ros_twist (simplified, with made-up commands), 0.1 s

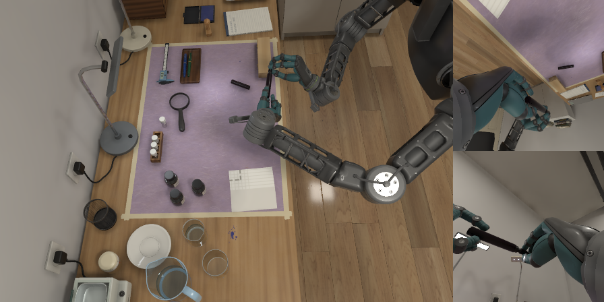R 531 -23 254, 98 -19 0, -4 -21 98, 8, tips 15 34 124, 23 54 126, 6 58 124, -10 43 56. L 552 86 253, -13 -99 -1, 28 -5 96, 29, tips 15 -24 124, 24 -68 126, 6 -69 125, -10 -40 66. Base. Camera 624 814 1243, 6 -47 -88, -100 0 -7

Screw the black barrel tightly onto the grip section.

right_twist: {linear: {x: 0.000, y: 0.000, z: 0.000}, angular: {x: 0.00, y: 0.00, z: 0.00}}
right_gripper: {position: 0.000}
right_thumb: {thumb_x: 0.000, thumb_y: 0.000, thumb_z: 0.000}
right_index: {index_x: 0.000, index_y: 0.000, index_z: 0.000}
right_middle: {middle_x: 0.000, middle_y: 0.000, middle_z: 0.000}
right_ring: {ring_x: 0.000, ring_y: 0.000, ring_z: 0.000}
left_twist: {linear: {x: 0.000, y: 0.000, z: 0.000}, angular: {x: 0.00, y: 0.00, z: 0.00}}
left_gripper: {position: 0.023}
left_thumb: {thumb_x: 0.001, thumb_y: -0.026, thumb_z: 0.000}
left_index: {index_x: 0.000, index_y: 0.000, index_z: 0.000}
left_middle: {middle_x: 0.000, middle_y: 0.029, middle_z: 0.000}
left_ring: {ring_x: 0.000, ring_y: 0.000, ring_z: 0.000}
cmd_vel: {linear: {x: 0.000, y: 0.000}, angular: {z: 0.00}}
